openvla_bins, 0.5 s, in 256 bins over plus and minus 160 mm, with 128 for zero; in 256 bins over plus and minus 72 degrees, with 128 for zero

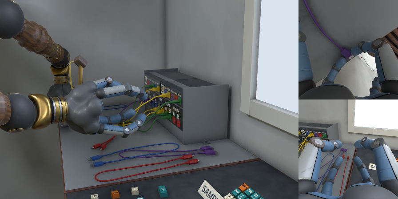R -38 14 799, 85 -5 52, 33 82 -46, 55, tips 0 -37 179, 37 0 179, 0 37 179, -37 0 179. L -353 105 1320, 2 97 23, 33 21 -92, 27, tips 0 23 162, 144 0 159, 0 -23 163, -144 0 160. Base. Camera 1209, -3 -97 -23

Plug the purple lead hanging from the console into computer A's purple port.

128 128 128 128 128 128 72 128 128 128 128 128 128 128 128 128 128 128 128 128 136 130 128 128 128 18 128 122 128 128 128 128 128 134 128 128 128 128 128 128 128
